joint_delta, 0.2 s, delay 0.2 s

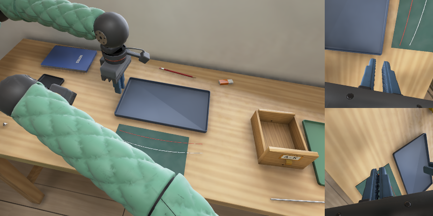R joints 101 8 -80 125 77 -87 -12, 477 242 153, 36 31 -88, 67 57 48, 4. L joints 112 62 -96 121 105 -96 14, 633 302 150, 0 0 -100, -70 -71 0, 14. Torso joints 448. Camera 498 -210 678, 32 55 -77, 89 -46 5

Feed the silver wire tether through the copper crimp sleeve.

R525438500530414495591502 L487435493535498541594500 T501
